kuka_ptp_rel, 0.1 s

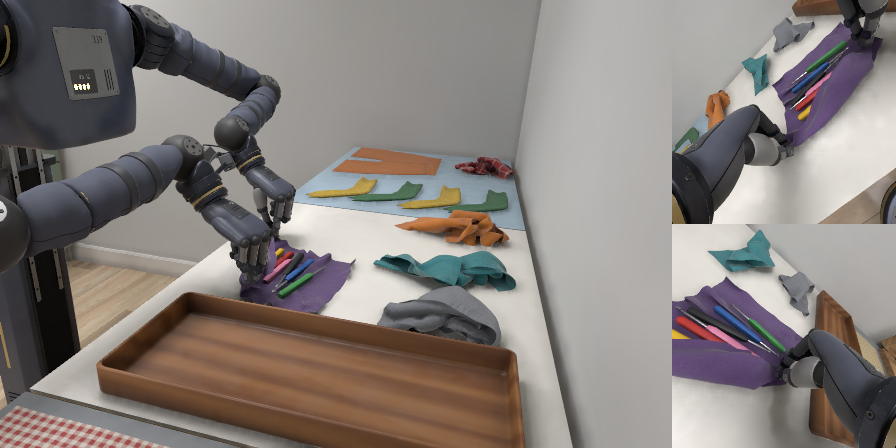R joints 46 31 -78 120 12 -93 83, 450 -63 32, 4 0 -100, 100 -6 4, 0, tips 14 43 125, 18 51 126, 6 45 63, -10 43 56, -22 42 51. L joints 51 56 -91 134 12 -72 80, 397 154 27, 4 -1 -100, -98 17 -4, 0, tips 15 -40 126, 16 -52 126, 6 -45 63, -10 -43 56, -22 -42 51. Torso joints 659. Base. Camera 781 -744 401, -25 91 -34, 96 28 4

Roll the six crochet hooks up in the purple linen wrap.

R: PTP_REL {A1 0.06, A2 0.14, A3 0.16, A4 0.58, A5 0.17, A6 -0.46, A7 -0.02}
R: GRIP(0.6)
L: PTP_REL {A1 0.25, A2 -0.22, A3 0.21, A4 0.00, A5 0.43, A6 -0.26, A7 -0.15}
